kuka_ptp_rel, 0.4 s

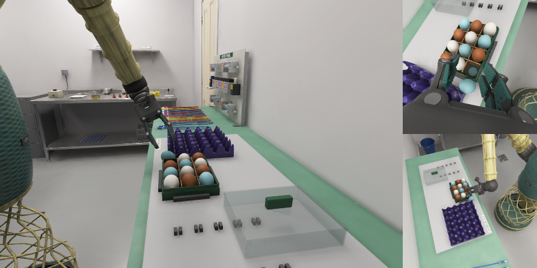R joints 141 21 40 123 -85 -80 -2, 649 -184 125, 29 -58 -76, -93 1 -37, 54. Torso joints 545. Base. Camera 521 -870 355, 35 89 -30, 93 -36 0

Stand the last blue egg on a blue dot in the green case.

PTP_REL {A1 -0.94, A2 -0.86, A3 1.48, A4 -1.73, A5 6.55, A6 1.22, A7 24.62}
